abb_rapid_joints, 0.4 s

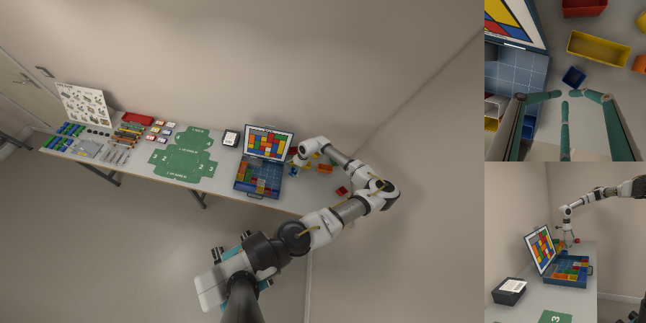R joints 91 96 -109 96 -92 71 -34, 350 -555 943, 1 1 -100, -82 -57 -1, 17, tips 0 -15 199, 13 8 199, -14 7 199. Torso joints 471. Base. Head -25 60. Camera 35 -41 1979, 45 -21 -87, -43 -90 -1
MoveAbsJ [90.6,96.2,-108.9,96.2,-91.8,71.0,-34.4], vmax, fine, tool0;
g_MoveTo 17.4;
Set_thumb [0.0,-15.1,199.3];
Set_index [12.7,7.5,199.0];
Set_middle [-13.6,7.4,198.9];
Set_torso [471.1];
Set_base [0.0,0.0,0.0];
Set_head [-25.3,60.3];

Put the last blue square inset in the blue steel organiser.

MoveAbsJ [90.2,96.6,-109.9,90.3,-90.6,69.7,-37.2], vmax, fine, tool0;
g_MoveTo 17.3;
Set_thumb [0.0,-15.2,199.3];
Set_index [13.3,8.1,199.1];
Set_middle [-13.6,7.5,198.7];
Set_torso [468.2];
Set_base [0.1,0.1,0.0];
